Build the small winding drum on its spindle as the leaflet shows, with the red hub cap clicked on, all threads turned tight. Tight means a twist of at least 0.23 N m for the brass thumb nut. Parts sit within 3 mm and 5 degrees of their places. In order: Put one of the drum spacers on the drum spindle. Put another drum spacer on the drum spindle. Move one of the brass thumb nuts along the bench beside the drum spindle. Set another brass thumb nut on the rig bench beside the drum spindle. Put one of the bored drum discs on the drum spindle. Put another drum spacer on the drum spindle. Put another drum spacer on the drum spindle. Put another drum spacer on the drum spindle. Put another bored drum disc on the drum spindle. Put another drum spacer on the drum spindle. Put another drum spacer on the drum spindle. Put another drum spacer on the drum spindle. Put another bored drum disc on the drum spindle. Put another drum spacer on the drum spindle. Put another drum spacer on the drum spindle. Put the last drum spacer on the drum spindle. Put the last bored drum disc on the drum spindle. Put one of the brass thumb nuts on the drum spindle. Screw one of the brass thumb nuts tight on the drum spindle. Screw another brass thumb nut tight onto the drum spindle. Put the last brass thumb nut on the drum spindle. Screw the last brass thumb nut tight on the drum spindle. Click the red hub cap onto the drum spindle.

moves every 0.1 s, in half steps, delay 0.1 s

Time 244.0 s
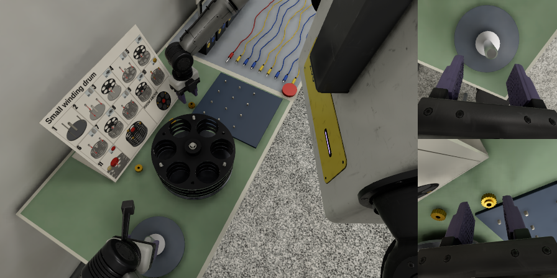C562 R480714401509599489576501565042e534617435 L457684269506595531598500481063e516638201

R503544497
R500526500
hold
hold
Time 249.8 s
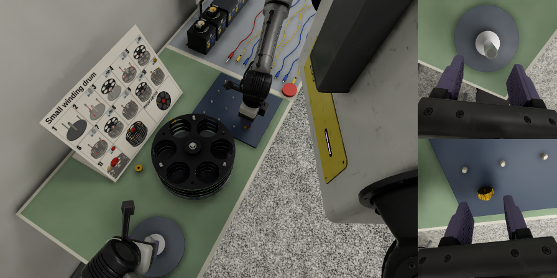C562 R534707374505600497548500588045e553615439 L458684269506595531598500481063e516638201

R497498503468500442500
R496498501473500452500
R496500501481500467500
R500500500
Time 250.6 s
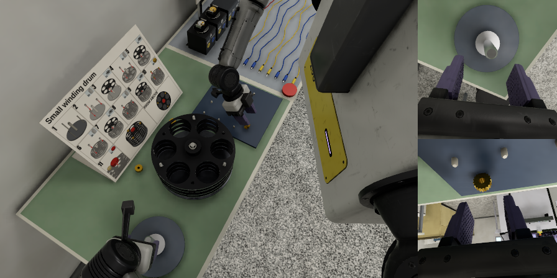C562 R533707374549583472548501588045e542614439 L458684269506595531598500481063e516638201

R497544497
R499552496
R501544498
R499526502
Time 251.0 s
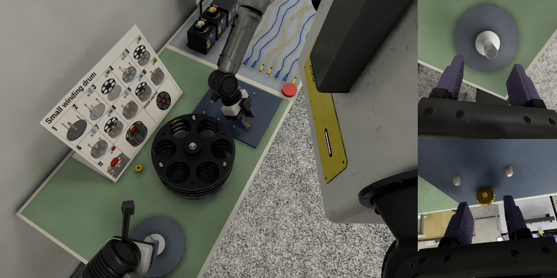C562 R533714374549583473549500587045e542619436 L457684269506595531598500481063e516638201

hold
hold
R500500500500500500460
R500500500500500500460
R500500500500500500460
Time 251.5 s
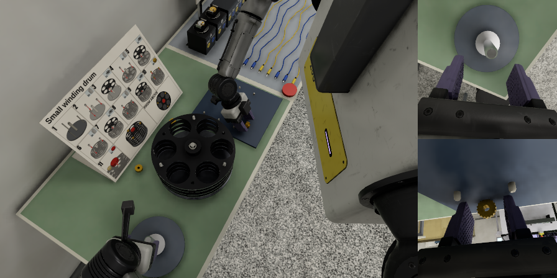C562 R533717374549583473549500587045e542620434 L457684269506595531598500481063e516638201

hold
R500500500500500500465
hold
hold
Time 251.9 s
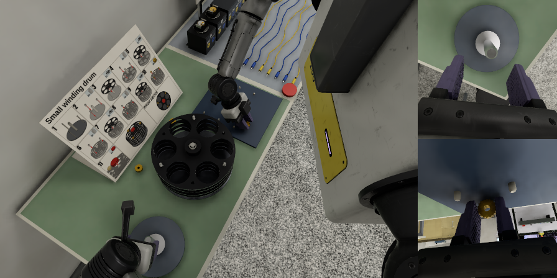C562 R533717374549583473549500587024e542620434 L457684269506595531598500481063e516638201

hold
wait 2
R501472498501500503500
R503444490504498508500
R505432470513494525500e503468524
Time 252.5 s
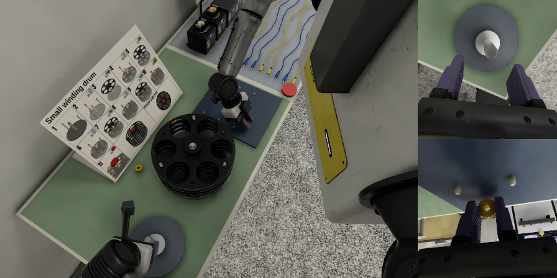C562 R533714373548584473549500587023e542620435 L457684269506595531598500481063e516638201

R509438444522490544500
R509442423526490558500
R507448418527490561500
R498452420528490565500
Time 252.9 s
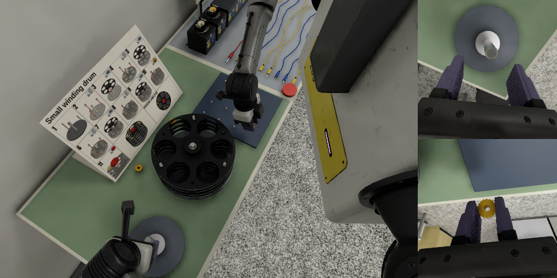C562 R534701362520597489543501590023e544617437 L458684269506595531598500481063e516638201

R487452414529488570500
R474452408529488574500
R461452402530488578500
R451456403530488578500
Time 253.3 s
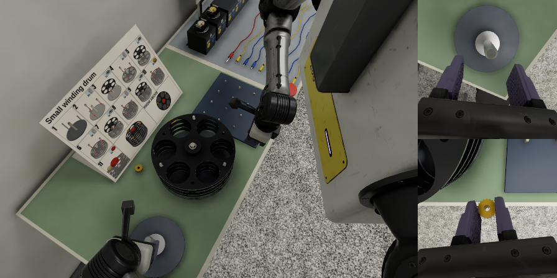C562 R531691345471595509535502594023e550632424 L458684269506595531598500481063e516638201

R444460403528488578500e510574382
R442464411524488572500e527558393
R455472429518490556500e534538418
R470482455514492536500e525522447
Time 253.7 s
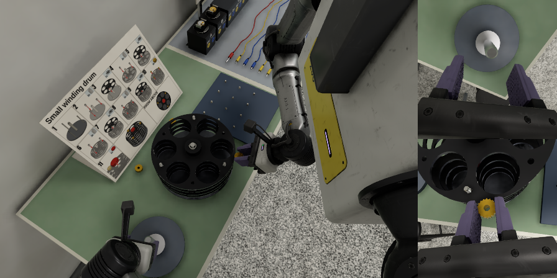C562 R520683326427566520527501596023e553648401 L457684269506595531598500481063e516638201

R484492478509496519500e512510474
hold
hold
hold
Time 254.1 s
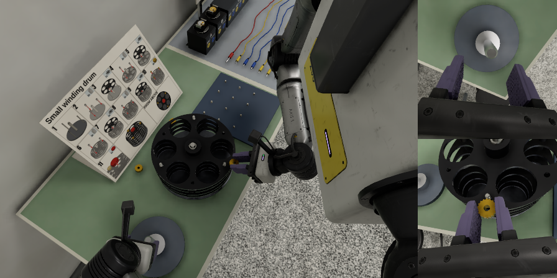C562 R517681322419555521525500597023e556651394 L457684269506595531598500481063e516638201

hold
R486500504e510498503
R473502506e515498505
R468502509e506498506
R472500508
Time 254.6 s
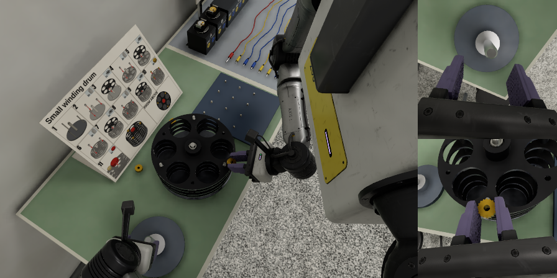C562 R515681322420556521525500597023e558650394 L458684269506595531598500481063e516638201

R482498505
hold
R500504500
R500508500
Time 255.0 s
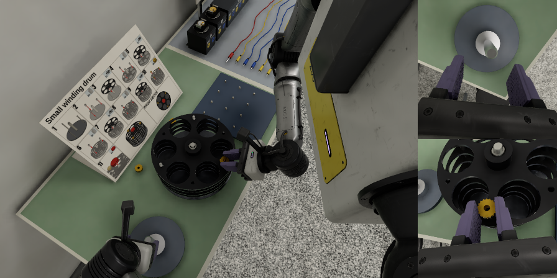C562 R510681323420556521525500597023e557650395 L457684269506595531598500481063e516638201

R500508500
R500508500
R500510500
R500510500
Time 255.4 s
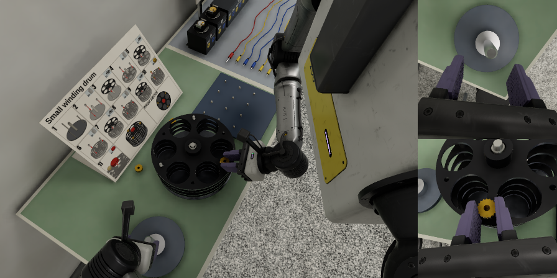C562 R510683323420556521525500597023e557650395 L458684269506595531598500481063e516638201

hold
R500502500
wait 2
R500500500500500500510
R500500500500500500508
hold
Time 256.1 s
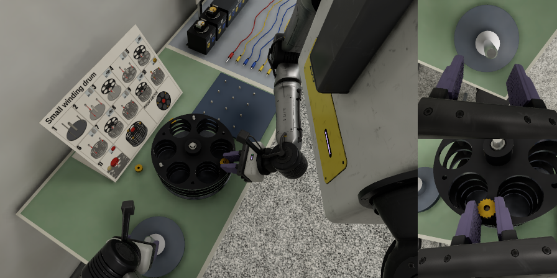C562 R510684323420556521525500597023e557650395 L458684269506595531598500481063e516638201

hold
hold
hold
R497502501496500486500
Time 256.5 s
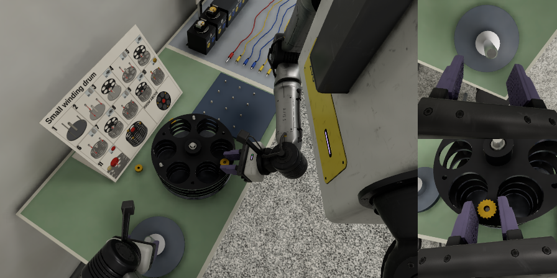C562 R510684323420556521525500597031e557650395 L457684269506595531598500481063e516638201

R496504501489500461500
R493506502483500440500
R494506500481500433500
R497508501483500434500
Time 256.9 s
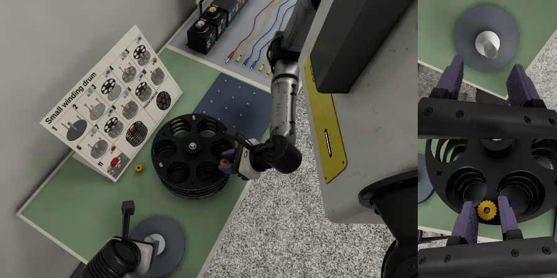C562 R510685324435574517525500597031e556650396 L458684269506595531598500481063e516638201

R500510500483498434500
R503512499483498432500
R505510497483500432500
R496508499486500445496
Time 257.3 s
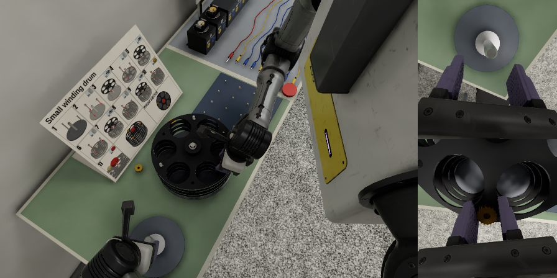C562 R509687324476597506524500597031e551650396 L458684269506595531598500481063e516638201

R480504504492500472500
R474502504
R480500498
R510500488500500500500
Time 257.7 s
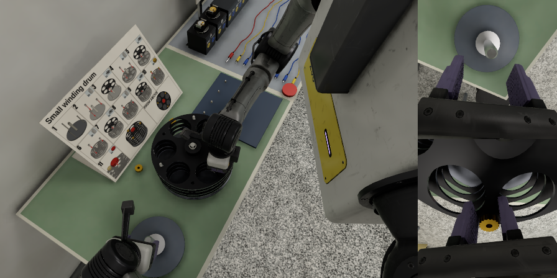C562 R506688324500600499525501597031e546650395 L457684269506595531598500481063e516638201

R550500480
R564500482
R547500496 L503500497498500499500
R500500513
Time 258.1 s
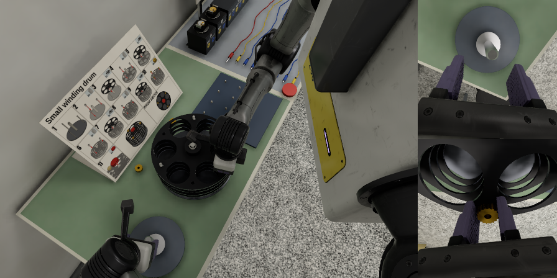C562 R513688323500600500524500597028e550650395 L457684269506595531598500481063e516638201

R449500524
R433500519
R455500505
R502500486
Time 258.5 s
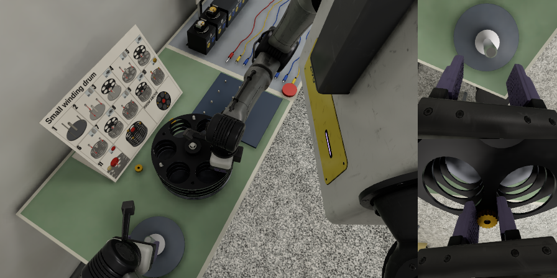C562 R507688324500600499524501597027e546649396 L457684268506595530598500481063e516638201

R552500474e533508483
R567500481
R547500496
R498500514
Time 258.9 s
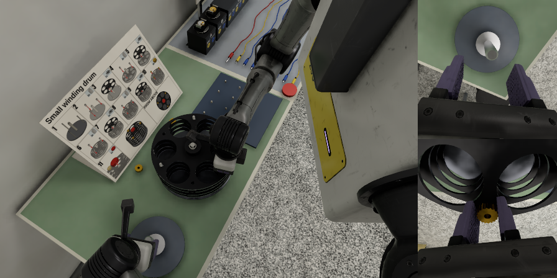C562 R513688322500600500525500597028e550650395 L457684269506595530598500481063e516638201

R447500523
R433500519
R455500505
R502500488
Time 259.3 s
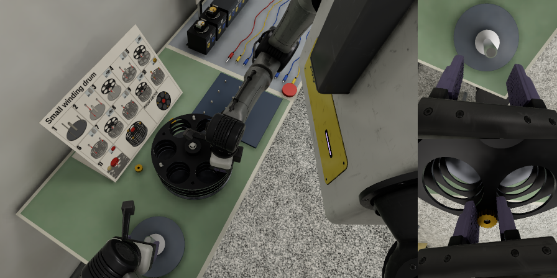C562 R507688324500600499524501597028e546649396 L457684269506595530598500481063e516638201

R551500476
R567500481e542504494
R545500495
R498500514
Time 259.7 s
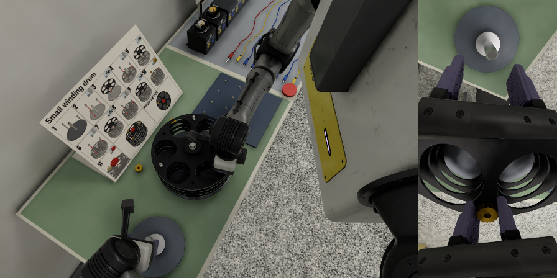C562 R513688322500600500524500597027e549650395 L457684269506595530598500481063e516638201

R448500526
R433500519
R455498505
R502498488
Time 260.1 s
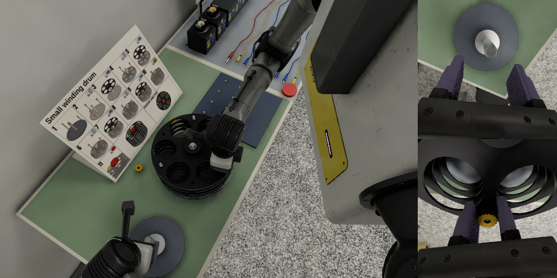C562 R507688324500600499524501597027e546649396 L457684268506595530598500481063e516638201

R552500474
R566500483e542506494
R547500496e534500506
R498500512e505494512
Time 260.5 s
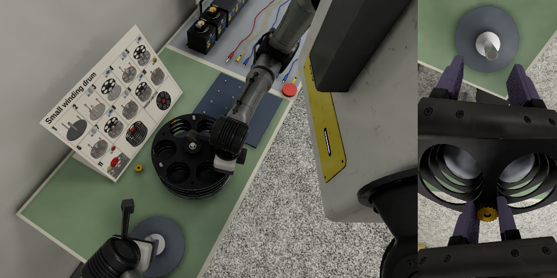C562 R513688322500600500524500597027e549650395 L457684269506595530598500481063e516638201

R446500525e471492512
R431500518e462498501
R455500505
R502500488
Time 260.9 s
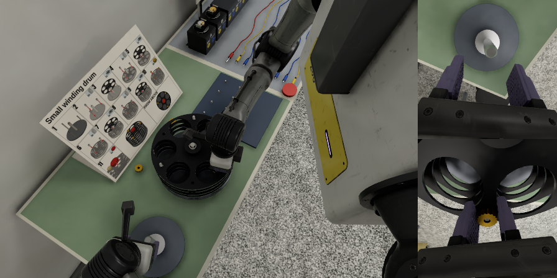C562 R507688324500600499524501597027e546649396 L457684268506595530598500481063e516638201

R551500476
R564500476
R541500481
R512500489
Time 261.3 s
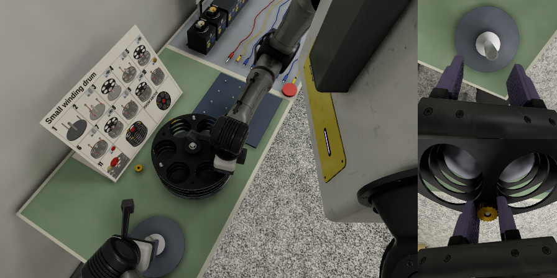C562 R511688323500600500525500597028e549650395 L457684269506595530598500481063e516638201

hold
hold
R504500501
R499500510
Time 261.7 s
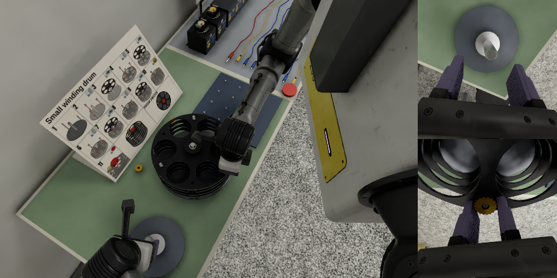C562 R514688322500600500525500597028e550650394 L457684269506595530598500481063e516638201

R469500520
R436500524
R440500513
R474500496
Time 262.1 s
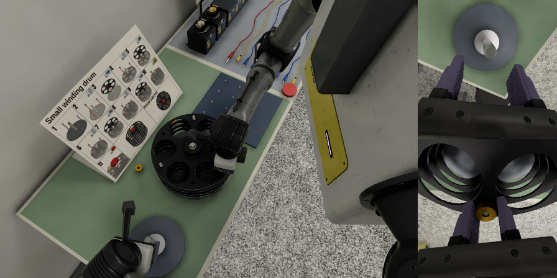C562 R509688324500600499524501597027e547649397 L458684268506595530598499481063e516638201

R529500482e518508483
R563500478e542506488
R559500487
R524500505
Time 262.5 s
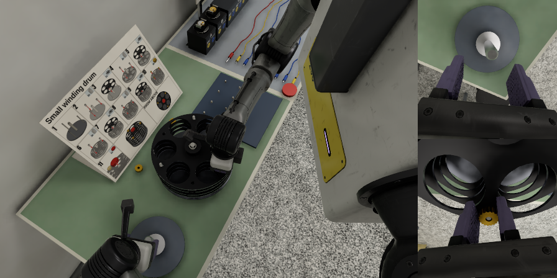C562 R509688323500600500525500597027e548650395 L457684269506595530598500481063e516638201

R471500520
R436500524
R441500513
R474498496
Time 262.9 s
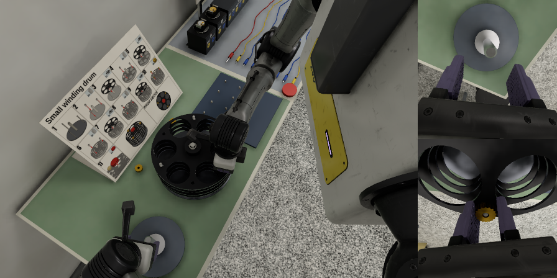C562 R511688323500600499524501597027e547649397 L458684268506595530598499481063e516638201

R529498480
R563500478
R559500487
R524500505
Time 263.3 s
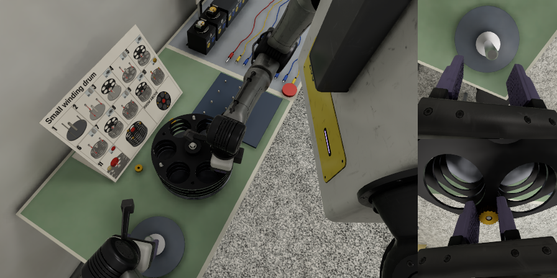C562 R511688323500600500524500597028e548650395 L457684269506595530598500481063e516638201

R471500520e493496510
R437500522
R441500513
R475500494
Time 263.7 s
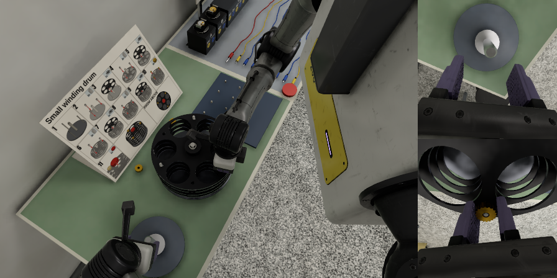C562 R511688323500600499524501597027e547649397 L458684268506595530598499481063e516638201

R529500480
R564500476
R553500485
R518500497
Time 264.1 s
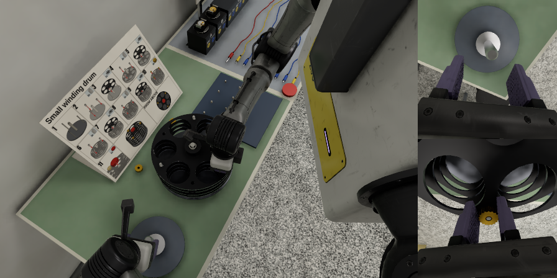C562 R511688323500600500524500597028e548650395 L457684269506595530598500481063e516638201

R486500506
R474500509
R481500507
hold
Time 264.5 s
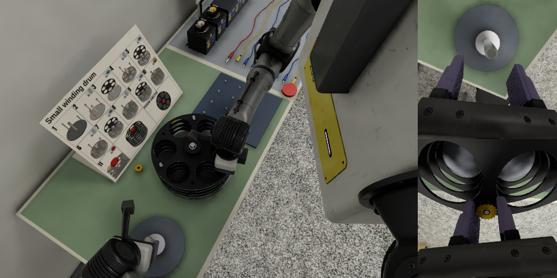C562 R511688323500600499524501597027e548650396 L457684269506595530598500481063e516638201

hold
R500500500500500500492
hold
hold
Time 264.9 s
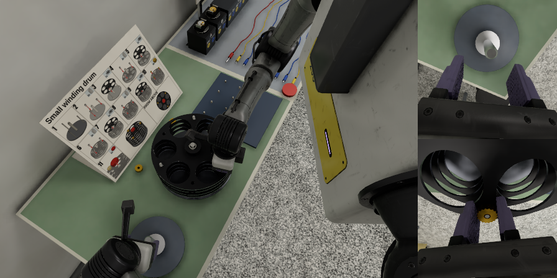C562 R510688323500600499525501597027e547650396 L457684269506595530598500481063e516638201

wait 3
R500500500500500500494
hold
hold
R500500500500538500500e531508482
R500500500500574500500
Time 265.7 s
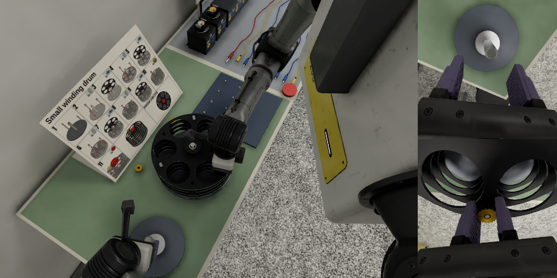C562 R510688323500600499526501597024e547650396 L457684269506595530598500481063e516638201

R500500500500592500500
R500500500501592498500e568514450
R500500500501594498500
R501500498500594500500
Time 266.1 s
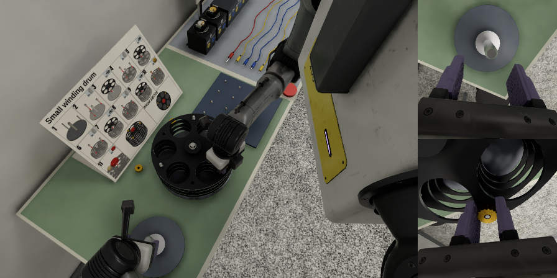C562 R510688323501600499577500563025e559652388 L457684269506595530598500481063e516638201

R500500500500594500500
R500500500500594500492e564500430
R500500500502592501504
R501500498502586501500
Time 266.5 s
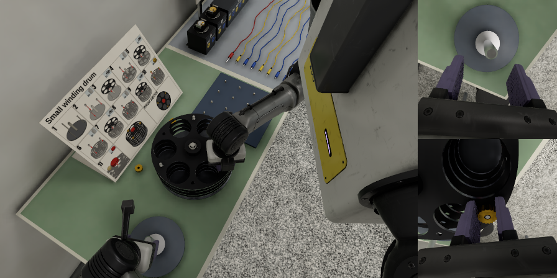C562 R510688324500600499600500503024e572653376 L457684269506595530598500481063e516638201

R501500498500558500500
R500500500500526500500 L500500500
hold
hold
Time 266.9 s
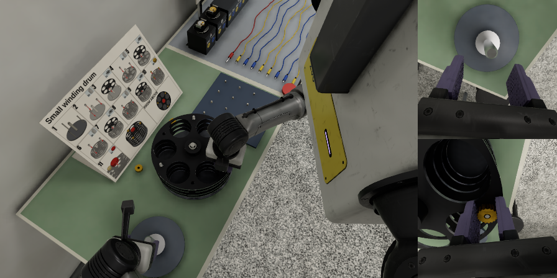C562 R510688323500600499595500470025e579652367 L457684269506595530598500481063e516638201

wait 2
R500500500500504500490
R500500500500510500500
R500500500500518500500
R500500500500526500500
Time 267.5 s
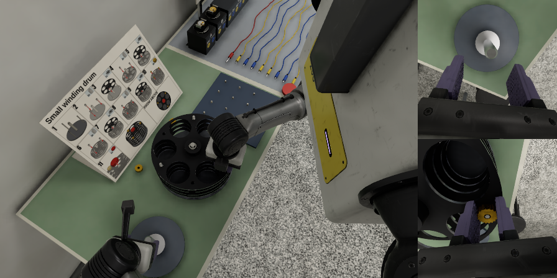C562 R510688323500600499594500466025e579652366 L458684269506595530598500481063e516638201

R500500500500530500500
R500500500501530498500
R500500500501522498500
R500500500500514500500
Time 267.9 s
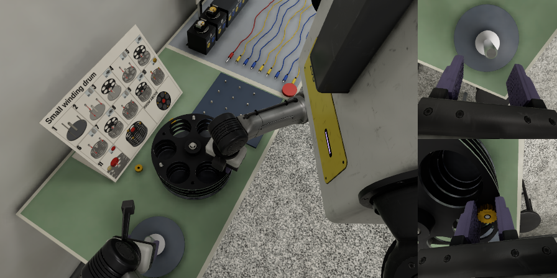C562 R510688323500600500586500448025e582652361 L458684269506595530598499481063e516638201

R500500500500510500500
R500500500500510500500
R500500500500510500500
R500500500500512500500
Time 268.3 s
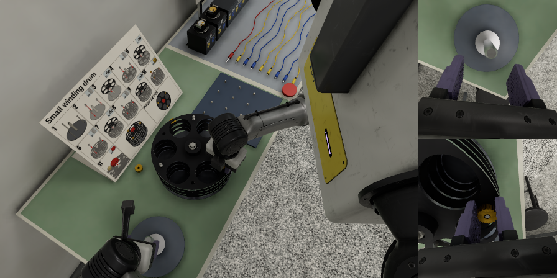C562 R510688323500600500581500442024e583651359 L458684269506595530598500481063e516638201

R500500500500518500500
R500500500500522500500
R500500500500516500500
hold
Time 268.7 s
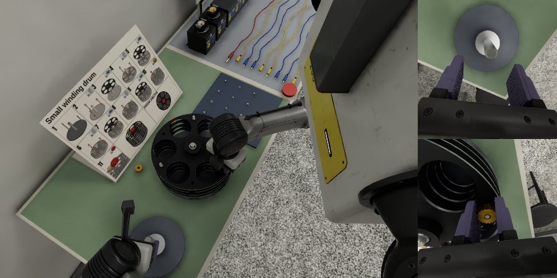C562 R510688323500600500574500433023e585651356 L457684269506595530598500481063e516638201

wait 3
R500498500
hold
hold
R500498500500502500513
hold
hold
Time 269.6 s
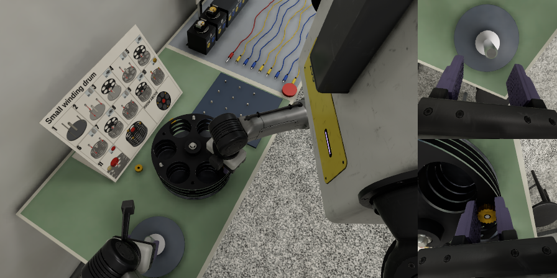C562 R510688323500600500573500432023e585650355 L458684269506595530598500481063e516638201

hold
hold
hold
R502488501
R502468501
